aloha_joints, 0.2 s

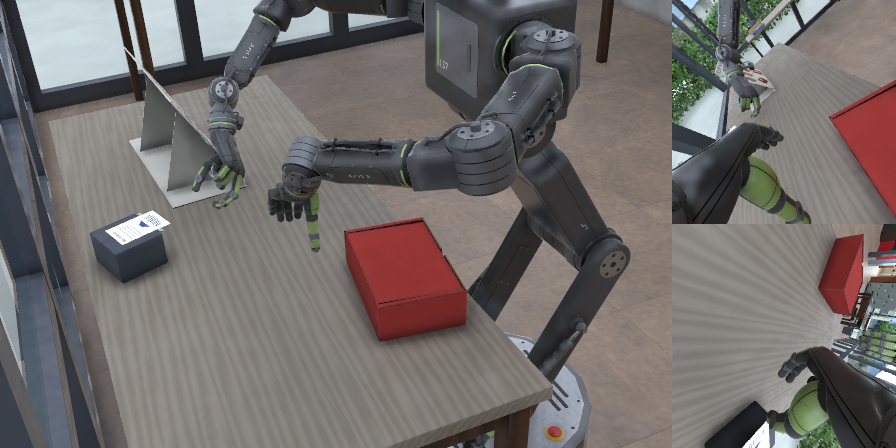R joints 92 48 -125 81 -31 28 23, 579 -226 105, 75 18 -63, -50 78 -38, 48, tips 15 15 124, 23 78 125, 6 78 125, -10 40 66, -22 39 60. L joints 86 42 -98 93 115 -52 -52, 468 99 170, 0 0 -100, 2 100 0, 96, tips 15 12 123, 21 -106 124, 4 -106 125, -12 -107 122, -28 -104 102. Torso joints 466. Base. Camera 828 1302 975, -28 -80 -54, -93 37 -7
[1.498, 0.736, -1.713, 1.630, 2.002, -0.915, -0.903, 1.00, 0.015, 0.012, 0.123, 0.021, -0.106, 0.124, 0.004, -0.106, 0.125, -0.012, -0.107, 0.122, -0.028, -0.104, 0.102, 1.601, 0.830, -2.189, 1.414, -0.538, 0.491, 0.399, 0.49, 0.015, 0.015, 0.124, 0.023, 0.078, 0.125, 0.006, 0.078, 0.125, -0.010, 0.040, 0.066, -0.022, 0.039, 0.060, 0.466, 0.000, 0.000, 0.000]

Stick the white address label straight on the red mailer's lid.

[1.501, 0.737, -1.712, 1.632, 2.003, -0.917, -0.901, 1.00, 0.015, 0.013, 0.123, 0.021, -0.106, 0.124, 0.004, -0.106, 0.125, -0.012, -0.107, 0.122, -0.028, -0.104, 0.103, 1.683, 0.771, -2.298, 1.438, -0.725, 0.429, 0.393, 0.50, 0.014, 0.015, 0.124, 0.023, 0.078, 0.125, 0.006, 0.078, 0.125, -0.010, 0.040, 0.066, -0.021, 0.039, 0.060, 0.464, 0.000, 0.000, 0.000]
